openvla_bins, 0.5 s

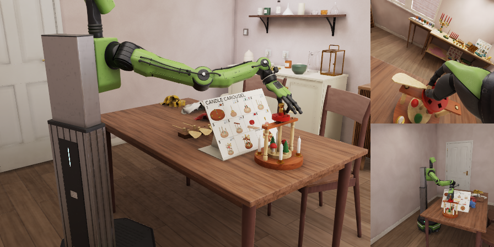R 446 -60 1619, 15 91 37, 52 24 -82, 54, tips 20 37 124, 22 60 125, 4 153 102, -18 144 98. Base. Camera 672, -2 -95 -30

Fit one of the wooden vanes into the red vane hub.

128 133 129 128 128 128 104 128 128 128 128 128 128 128 128 128 128 128 128 128 128 128
